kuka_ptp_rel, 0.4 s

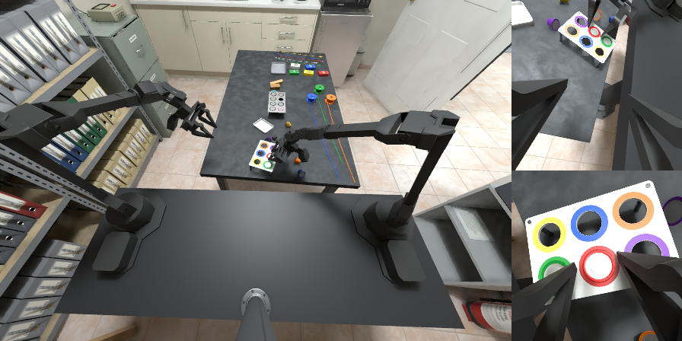R joints 50 22 105 24 27 140, 351 -60 60, 16 48 -87, 95 -32 0, 47. L joints 25 1 108 45 67 102, 350 189 207, -13 -65 -75, -98 0 17, 66. Camera -138 2 692, 54 2 -84, 3 -100 0

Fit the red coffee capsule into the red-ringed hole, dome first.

R: PTP_REL {A1 -0.70, A2 -9.21, A3 2.13, A4 -4.09, A5 6.25, A6 4.36}
R: GRIP(66.0)
